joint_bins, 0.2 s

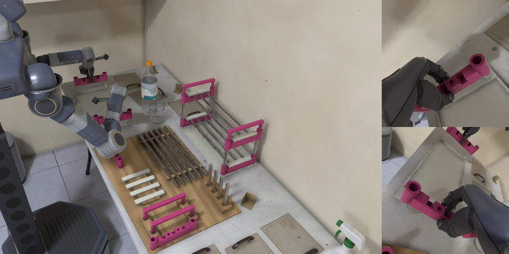R joints 16 42 -72 83 54 -62 -25, 427 87 841, 0 -1 -100, 20 98 -1, 17, tips 16 32 124, 24 64 125, 7 64 125, -10 42 56, -22 42 51. L joints 70 53 -82 75 15 -85 87, 477 517 834, 0 -1 -100, -15 -99 1, 17, tips 15 -31 124, 23 -63 125, 6 -62 125, -10 -42 56, -22 -42 51. Torso joints 609. Base. Camera -92 -1253 1868, 48 63 -61, 82 -57 6

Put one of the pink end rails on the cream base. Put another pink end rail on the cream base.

104 133 132 110 133 137 123 6 128 128 128 128 128 128 128 128 128 128 128 128 128 128 128 127 127 130 120 127 134 128 5 128 128 128 128 128 128 128 128 128 128 128 128 128 128 128 128 128 128 128
